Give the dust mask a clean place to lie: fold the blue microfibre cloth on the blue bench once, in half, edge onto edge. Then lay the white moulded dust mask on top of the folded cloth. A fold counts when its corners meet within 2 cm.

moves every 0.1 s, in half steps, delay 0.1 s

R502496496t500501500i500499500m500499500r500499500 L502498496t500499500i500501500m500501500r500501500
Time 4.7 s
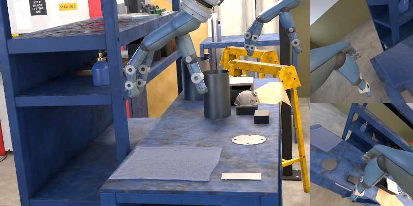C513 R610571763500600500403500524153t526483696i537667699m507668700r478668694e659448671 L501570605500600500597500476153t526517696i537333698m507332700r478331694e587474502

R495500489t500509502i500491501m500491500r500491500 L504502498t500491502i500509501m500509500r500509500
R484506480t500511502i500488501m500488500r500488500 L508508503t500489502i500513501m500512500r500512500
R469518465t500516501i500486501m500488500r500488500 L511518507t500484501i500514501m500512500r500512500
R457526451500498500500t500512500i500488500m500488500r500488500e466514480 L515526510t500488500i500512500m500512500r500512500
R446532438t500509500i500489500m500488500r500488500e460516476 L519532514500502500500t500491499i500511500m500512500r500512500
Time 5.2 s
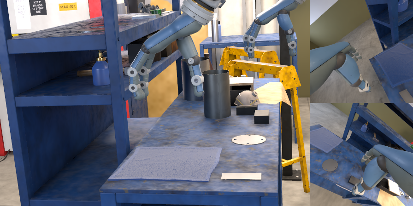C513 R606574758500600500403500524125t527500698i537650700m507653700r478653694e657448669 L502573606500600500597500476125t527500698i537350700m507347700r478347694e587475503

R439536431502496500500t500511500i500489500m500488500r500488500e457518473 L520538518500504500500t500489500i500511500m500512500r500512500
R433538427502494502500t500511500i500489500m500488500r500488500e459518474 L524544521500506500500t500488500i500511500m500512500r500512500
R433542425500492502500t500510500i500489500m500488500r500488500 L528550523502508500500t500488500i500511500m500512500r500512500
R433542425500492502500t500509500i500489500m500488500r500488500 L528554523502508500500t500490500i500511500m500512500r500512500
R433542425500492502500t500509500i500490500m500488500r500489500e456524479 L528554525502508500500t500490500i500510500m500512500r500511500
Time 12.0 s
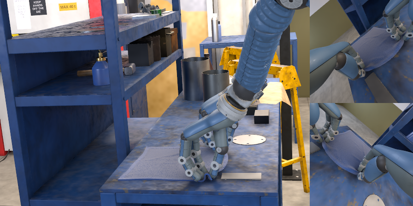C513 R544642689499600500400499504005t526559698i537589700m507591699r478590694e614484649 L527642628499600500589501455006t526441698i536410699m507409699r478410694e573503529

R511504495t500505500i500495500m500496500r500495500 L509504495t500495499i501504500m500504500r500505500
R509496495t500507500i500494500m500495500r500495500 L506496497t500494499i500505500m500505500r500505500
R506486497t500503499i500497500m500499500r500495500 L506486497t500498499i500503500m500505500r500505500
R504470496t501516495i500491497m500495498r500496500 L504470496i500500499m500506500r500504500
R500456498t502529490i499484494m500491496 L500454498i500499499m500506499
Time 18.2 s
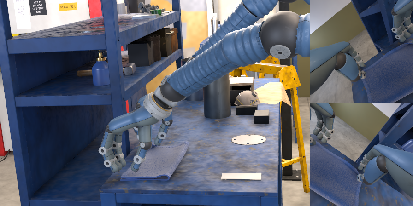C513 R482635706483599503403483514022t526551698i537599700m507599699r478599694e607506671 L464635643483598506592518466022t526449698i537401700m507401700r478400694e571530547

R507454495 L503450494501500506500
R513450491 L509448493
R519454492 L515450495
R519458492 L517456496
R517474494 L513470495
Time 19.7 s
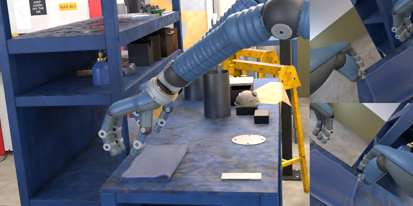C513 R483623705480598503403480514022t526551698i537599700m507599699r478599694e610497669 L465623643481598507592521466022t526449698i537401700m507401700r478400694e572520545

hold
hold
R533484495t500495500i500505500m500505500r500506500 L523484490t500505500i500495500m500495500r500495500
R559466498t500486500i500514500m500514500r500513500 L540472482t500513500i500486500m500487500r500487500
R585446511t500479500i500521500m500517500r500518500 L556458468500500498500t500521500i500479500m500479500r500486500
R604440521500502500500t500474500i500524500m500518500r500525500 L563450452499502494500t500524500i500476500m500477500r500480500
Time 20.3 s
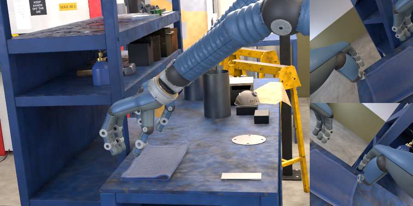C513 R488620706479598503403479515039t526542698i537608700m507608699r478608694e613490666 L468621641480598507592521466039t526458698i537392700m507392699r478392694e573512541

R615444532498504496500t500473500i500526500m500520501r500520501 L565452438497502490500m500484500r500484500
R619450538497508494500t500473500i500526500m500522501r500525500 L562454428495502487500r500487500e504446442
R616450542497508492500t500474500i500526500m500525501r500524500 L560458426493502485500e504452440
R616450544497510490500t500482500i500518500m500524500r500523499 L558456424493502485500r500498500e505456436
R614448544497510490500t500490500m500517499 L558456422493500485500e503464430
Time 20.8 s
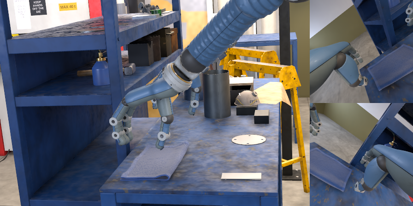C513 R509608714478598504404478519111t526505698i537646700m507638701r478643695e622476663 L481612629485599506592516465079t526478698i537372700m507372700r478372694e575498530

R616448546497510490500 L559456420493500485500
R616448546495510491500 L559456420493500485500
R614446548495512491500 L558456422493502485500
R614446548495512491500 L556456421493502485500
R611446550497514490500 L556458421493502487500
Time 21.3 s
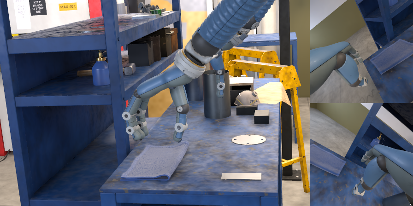C513 R536594727483598503406483528134t526495698i537655700m507655700r478656694e642458669 L495602611494600503593506464080t526478698i537372700m507372700r478371694e580483509

R613446552497514490500 L554460425495500489500
R611446552497514492500 L549464431
R611446556497514492500 L542468440
R610448560497514492500 L538474448
R608450561497516492500e521482472 L528478459
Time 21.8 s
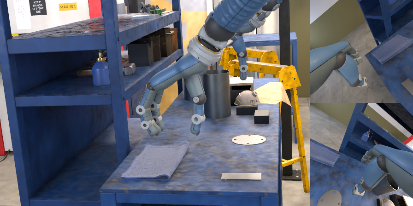C513 R558584738488599503408487537134t526495698i537655700m507655700r478656694e658449673 L505595597498600501593502464080t526478698i537372700m507372700r478371694e585477497

R608452565499516492500e504488464 L521484468
R607454569499516492500e494494465 L512490481
R605456575499514492500e487500474 L507494491
R602462581499514492500e481506488
R597470589499514492500e477512506
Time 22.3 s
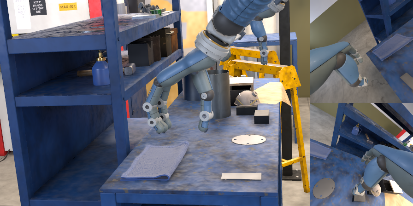C513 R581574753492600502412492548134t526495698i537655700m507655700r478656694e667444670 L509592591499600501593501464080t526478698i537372700m507372700r478371694e588474491

R590480598499514492500e473518523
R582492605499514492500e469526543 L502498496
R567510611499514492500e463536563
R548524616501514494500e458546578
R522544615501512494500e447558587
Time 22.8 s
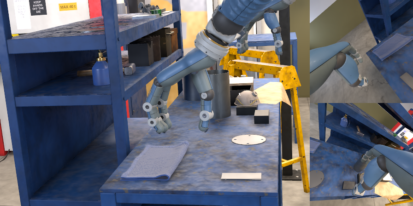C513 R601572778497600500418497557134t526495698i537655700m507655700r478656694e664448680 L509592591500600500593501464080t526478698i537372700m507372700r478371694e588475491

R501558611502512496500e442570593
R483570605502510496500e438580592
R474576600504510496500e440588590
R470578597e448592593
R468580595e458598594
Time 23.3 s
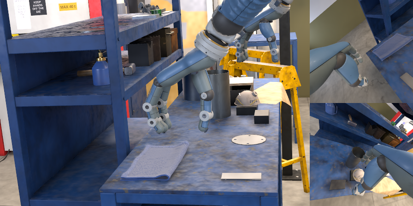C513 R599586802501600497422502563134t526495698i537655700m507655700r478656694e653465700 L509592591499600500593501464080t526478698i537372700m507372700r478371694e588474490

R470582593e468602593
R471582585e475602588
R477580570506502505500e482594577
R483572550e489580563
R489560527
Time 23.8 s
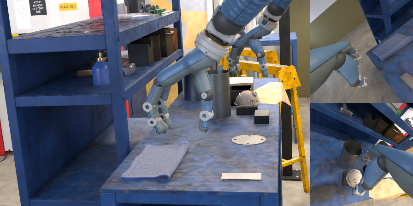C513 R593605821502600497423503563134t526495698i537655700m507655700r478656694e647484717 L509592591499600500593501464080t526478698i537372700m507372700r478371694e588474490

R495546510
R500526500
R500508496
hold
hold
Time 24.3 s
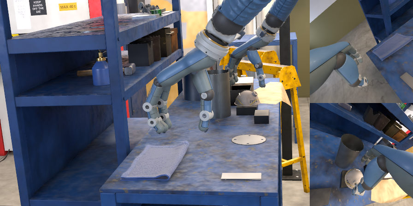C513 R592614824500600499423501564134t526495698i537655700m507655700r478656694e648487720 L509592591500600500593500464080t526478698i537372700m507372700r478371694e588474490

hold
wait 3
R500496498 L500498498
hold
hold
L502498496
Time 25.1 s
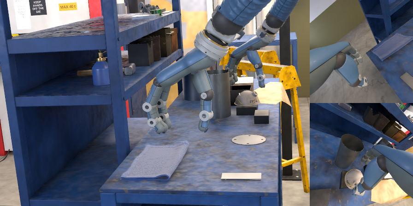C513 R592614824500600500423500564134t526495698i537655700m507655700r478656694e649488720 L509592591500600500593500464080t526478698i537372700m507372700r478371694e588475490

hold
hold
R507512495t500504500i500497500m500495500r500495500
R507532495
R509554495i500497500m500495500r500495500
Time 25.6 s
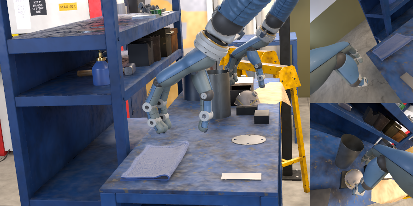C513 R592615824500600500423500564130t526497698i537653700m507653700r478654694e649488721 L509592591500600500593500464080t526478698i537372700m507372700r478371694e588475490

R506562497t500502500i500497500e493548527
R506560499i500501500e495548528 L502498498
R502552496t500511501i500496501m500497500e492546523
R502540496t500501500i500501500m500499500e494540519
R503530494t500508501i500494500m500497500e492536515
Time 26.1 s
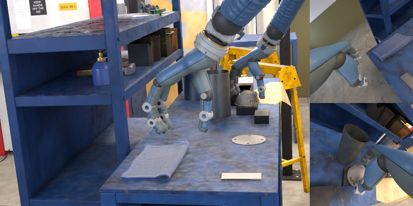C513 R592629824500600499423501564119t526504699i537650701m507648700r478651694e650495727 L509592591500600500593500464080t526478698i537372700m507372700r478371694e588475490

R502516496t500495499i500501499m500502500e493528509
Rt500501500m499500500e489524505
Rt500495499i500502499m500502500
hold
hold
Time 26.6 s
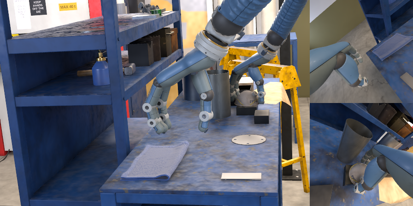C513 R592633824500600500423500564120t526503698i537650700m507649700r478651694e651496728 L509592591500600500593500464080t526478698i537372700m507372700r478371694e588475490

Rt500503500i500495500m500496500r500496500
Rt500504500i500494500m500495500r500495500
Rt500504500i500494500r500495500
Rt500504500i500494500m500495500r500495500
Rt500504500i500494500m500495500r500495500
Rt500504500i500494500m500495500r500495500
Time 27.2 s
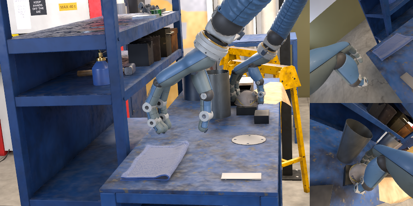C513 R592633824500600500423500564111t526505698i537642699m507644700r478645694e651496728 L509592591500600500593500464080t526478698i537372700m507372700r478371694e588475490

Rt500504500i500494500m500495500r500495500
Rt500504500i500494501m500495500r500495500
Rt500504500i500494501m500495500r500495500
Rt500501500i500499500m500500499r500493500
Rt500504500i500498499m500500499
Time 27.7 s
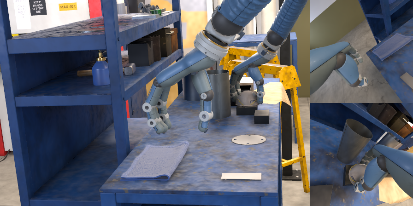C513 R592632824500600500423500564100t527509698i537633700m507636700r478636694e651496728 L509592591500600500593500464080t526478698i537372700m507372700r478371694e588475490

Rt500506500
R504492496i500497500m500498500r500498500
R504476496t500506500i500496500
R502454496m500497500r500498500
R502432496
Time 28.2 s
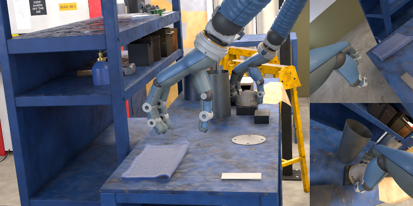C513 R593631824500600500423500564099t527510698i537634699m507637699r478631694e651494727 L509592591500600500593500464080t526478698i537372700m507372700r478371694e588475490

R502424496e473486471
R502442496e472496477
R502468498
hold
hold
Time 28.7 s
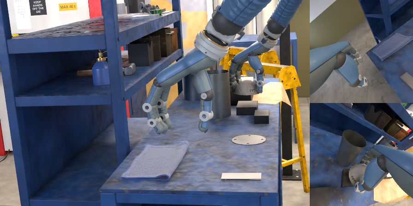C513 R593620823500600500423500564099t527510698i537634699m507637699r478630694e650489723 L509592591500600500593500464080t526478698i537372700m507372700r478371694e588475490

hold
R508482479
R516472457
R526470426
R536480401500498500500e537438474
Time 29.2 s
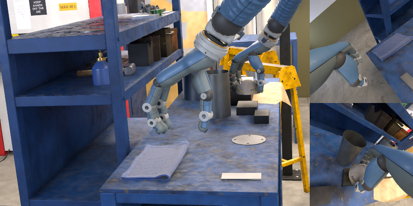C513 R593619821500600500423500564099t527510698i537634699m507637699r478630694e651486722 L509593591500600500593500463080t526478698i537372700m507372700r478371694e588475490

R544490384500496500500e556436482
R547496380498494500500
R542498388498494500500
R537500397496494500500e564468501
R528500400496494500500e510474477
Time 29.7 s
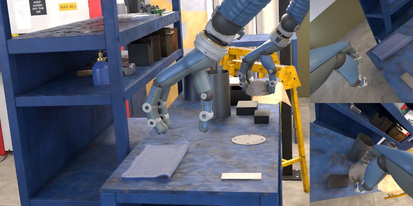C513 R602616796500600502421499562099t527510698i537634699m507637699r478629694e680468721 L509592591500600500593500463080t526478698i537372700m507372700r478371694e588475490

R514502399496492500500e434470439
R499504389498492498500e392472414
R481510375498490496500e404484420
R467510370496490496500e419492427
R454508377496490496500e421498427
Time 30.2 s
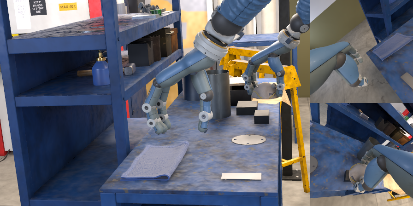C513 R603616776498600502419497558099t526510698i537634699m507637699r478629694e664461705 L508593591500600500593500464080t526478698i537372700m507372700r478371694e588475490

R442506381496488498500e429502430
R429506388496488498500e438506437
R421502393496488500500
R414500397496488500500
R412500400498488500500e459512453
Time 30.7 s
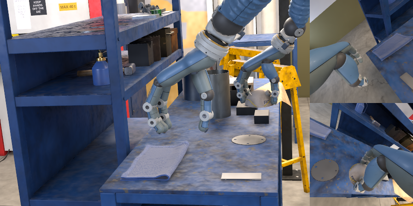C513 R590617751500600501414499552099t526510698i537634699m507637699r478629694e647460685 L509592591500600500593500463080t526478698i537372700m507372700r478371694e588475491

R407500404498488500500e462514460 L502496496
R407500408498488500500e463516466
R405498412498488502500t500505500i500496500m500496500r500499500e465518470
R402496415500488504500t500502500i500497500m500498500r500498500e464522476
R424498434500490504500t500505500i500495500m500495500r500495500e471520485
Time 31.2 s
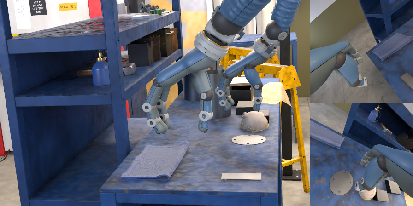C513 R569618730501600501410501544090t527516698i537630699m507634699r478629694e639461673 L509592591500600500593500464080t526478698i537372700m507372700r478371694e588474491

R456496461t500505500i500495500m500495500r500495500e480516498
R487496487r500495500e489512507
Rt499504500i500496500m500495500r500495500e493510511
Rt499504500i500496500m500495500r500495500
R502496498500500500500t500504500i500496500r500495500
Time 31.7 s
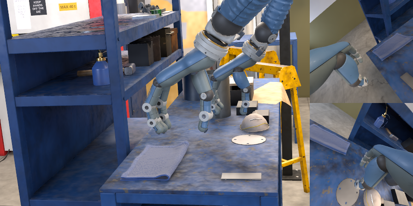C513 R558618722500600501408500540075t527523698i537622699m507626699r478622694e636462669 L509592591500600500593500464080t526478698i537372700m507372700r478371694e588474491

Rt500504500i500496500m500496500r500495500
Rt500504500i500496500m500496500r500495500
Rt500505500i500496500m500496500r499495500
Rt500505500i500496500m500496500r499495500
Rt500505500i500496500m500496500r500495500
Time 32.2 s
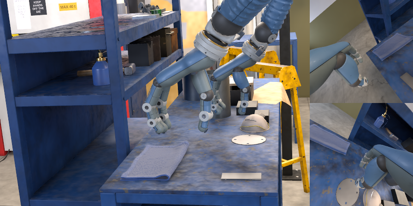C513 R558618722501600501408500540064t527529698i537616699m507620699r478615694e637462669 L509592591500600500593500464080t526478698i537372700m507372700r478371694e588474491

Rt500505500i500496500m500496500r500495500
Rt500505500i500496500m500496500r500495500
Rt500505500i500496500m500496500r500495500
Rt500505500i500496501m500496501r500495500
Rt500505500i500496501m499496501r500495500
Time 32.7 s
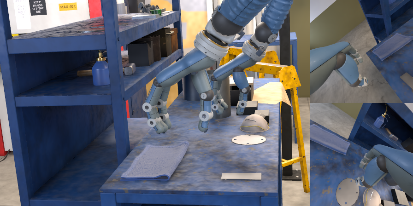C513 R558618722501600501408500540049t527537698i537609699m508613699r478606694e637462669 L509592591500600500593500464080t526478698i537372700m507372700r478371694e588474491

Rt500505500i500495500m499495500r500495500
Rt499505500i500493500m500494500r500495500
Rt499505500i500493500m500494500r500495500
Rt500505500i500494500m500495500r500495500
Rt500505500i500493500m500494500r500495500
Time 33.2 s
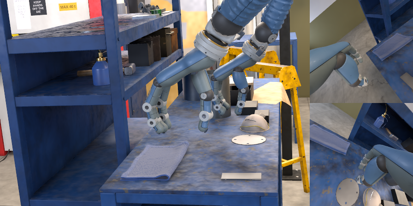C513 R558618722501600501408500540034t526544698i537602700m507606700r478599694e637462669 L509592591500600500593500464080t526478698i537372700m507372700r478371694e588474491

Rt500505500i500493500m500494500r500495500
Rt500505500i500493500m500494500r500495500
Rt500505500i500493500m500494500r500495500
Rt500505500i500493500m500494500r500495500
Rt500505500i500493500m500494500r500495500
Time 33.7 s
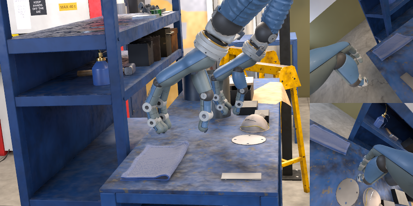C513 R558618722501600501408500540015t527552698i537590700m507596700r478590694e637462669 L509592591500600500593500464080t526478698i537372700m507372700r478371694e588474491

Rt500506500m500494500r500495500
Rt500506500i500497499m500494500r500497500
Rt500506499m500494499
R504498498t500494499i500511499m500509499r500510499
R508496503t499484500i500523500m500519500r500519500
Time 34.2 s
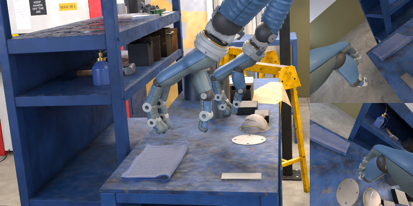C513 R558618722501600501408500540000t527560698i537584700m507587700r478585694e637462669 L509592591500600500593500464080t526478698i537372700m507372700r478371694e588474491

R513496509t499475500i500534502m500527500r500527501
R519496514t500473500i500529500m500527500r500527500
R522496518t500472500i500524500m500526500r500528500
R524496521t500473500i500523499m500526500r501520500
R528496523t500476501i500526500m500524501r500527500
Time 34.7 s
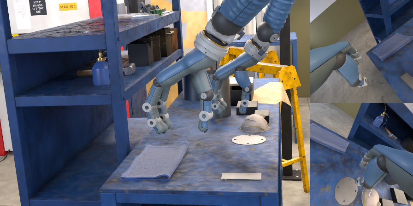C513 R561618725500600501408500540077t526523698i537626700m507627699r478625694e638462672 L509592591500600500593500464080t526478698i537372700m507372700r478371694e588474491

R529496527t500476500i500523500m500524500r500524500e514504544
R533496530500498500500t500483500i500516500r500521499
R535496532
R539496534
R538496536
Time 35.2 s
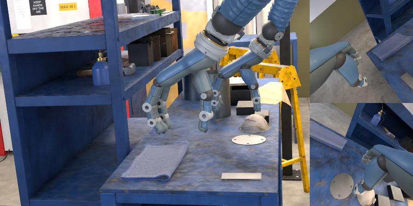C513 R568617732500600501408500539135t526494698i537655700m507655700r478655693e642461679 L509592591500600500593500464080t526478698i537372700m507372700r478371694e588474491

R539496534r500501500e525504553
R537496534500500500500e527504553
R538496536500498500500e527506553
R538496536e525508551
R537496534e525508549
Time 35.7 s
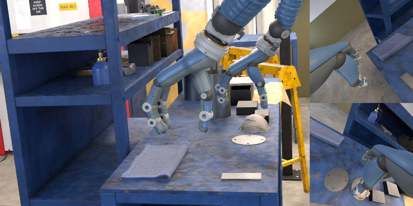C513 R576617741500600500408500538135t526494698i537655700m507655700r478656693e649460688 L509592591500600500593500464080t526478698i537372700m507372700r478371694e588474491

R535498532e524508545
R533500530e522510542
R529500527e518512540
R528502525500500500500e514514536
R526504523e509514531
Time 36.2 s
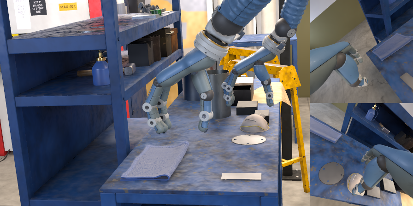C513 R583618749500600500407500538135t526494698i537655700m507655700r478656693e655460696 L509592591500600500593500464080t526478698i537372700m507372700r478371694e588475491

R522508516500498500500e499518526
R517510512e490518521
R511514507e482520514
R508516503e477522512
R504516500e477522508
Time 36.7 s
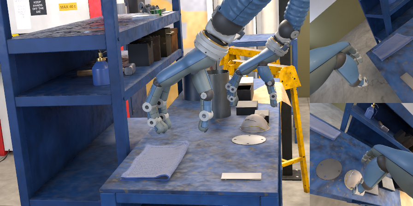C513 R586621752500600500407500537135t526494698i537655700m507655700r478656693e655463699 L509592591500600500593500464080t526478698i537372700m507372700r478371694e588475491

R502512498e477520506
R502506498e483516506
R502502496e487512507
R502498496e491510507
Re491510507
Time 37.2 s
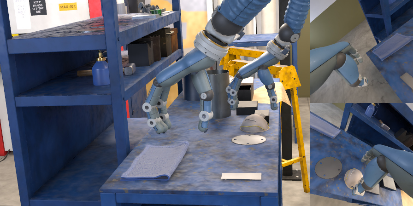C513 R587623753500600500407500537135t526494698i537655700m507655700r478656693e653464699 L509592591500600500593500464080t526478698i537372700m507372700r478371694e588474491

hold
hold
R502514496t500504500i500497500m500495500r500494500
R502534496
R502556496i500497500
R500564496t500503500i500497500e439558510
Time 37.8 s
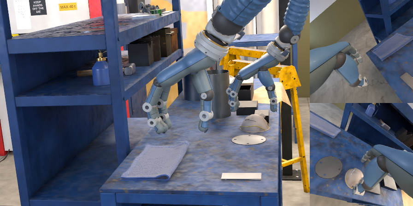C513 R587626752500600500407500537129t526497698i537653700m507651700r478651693e650466699 L509592591500600500593500464080t526478698i537372700m507372700r478371694e588474491

R502562496t500502500i500500499m500499500e445558510
R502554496i500499500e453554511
R504542496t500501500m500499500e461546508
R502530496t500504500i500497500m500498500e469538507
R502516496t500499500i500499500m500499500e479526506
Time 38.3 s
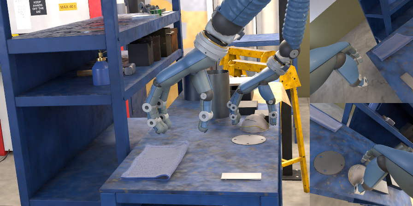C513 R587640752500600500407500537123t526500698i537650700m507649700r478650693e639477701 L509592591500600500593500464080t526478698i537372700m507372700r478371694e588474491

Rt500503500i500498500m500499500
R502498498t500498500i500501500m500501500
hold
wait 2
Rt500502500i500497500m500496500r500495500
R502496496t500503500i500496500m500495500
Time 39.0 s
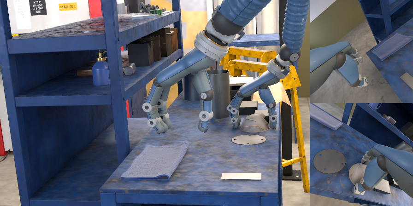C513 R587642752500600500407500537123t526500698i537649700m507649700r478650693e638478701 L509592591500600500593500464080t526478698i537372700m507372700r478371694e588474491

Ri500496500m500495500r500494500
Rt500503500i500496500m500495500r500495500
Rt500503500i500496500m500495500r500495500
Ri500496500m500495500r500495500
Rt500503500i500496500m500495500r500495500
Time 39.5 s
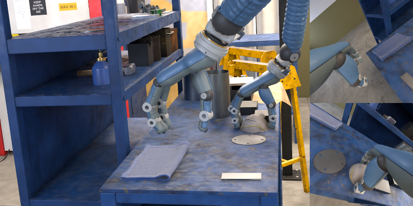C513 R587642752500600500407500537110t526505698i537642700m507640700r478640693e638478701 L509592591500600500593500464080t526478698i537372700m507372700r478371694e588474491

Ri500496500m500495500r500495500
Rt500503500i500495500m500495500r500495500
Rt500498500i500501500m500495500r500495500
Rm500495500r500495500
Ri500502500m500495500r500495500
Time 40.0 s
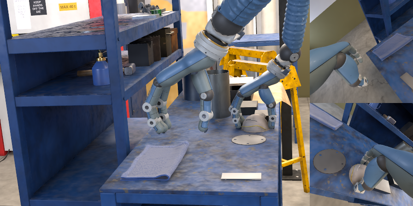C513 R587642752500600500407500537105t526506698i537640700m507633700r479633693e638478701 L509592591500600500593500464080t526478698i537372700m507372700r478371694e588474491

Rm500495500r499495500
Rm500500499r499500500
Rt500505500i500498500m500501500
Rt500506500i500497500m500501500
R502494498t500505500m500499500
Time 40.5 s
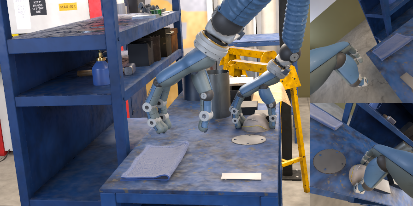C513 R587642752500600500407500537104t526506698i537640700m507632699r478631693e638478701 L509592591500600500593500464080t526478698i537372700m507372700r478371694e588474491

R502478498t500504500i500497500m500496500r500499500
R502456498i500497500m500495499r500498500
R502434496t500504500e540458498
R502424496t500505500i500498500m500495499r500498500e550452499
R500442496e540468504
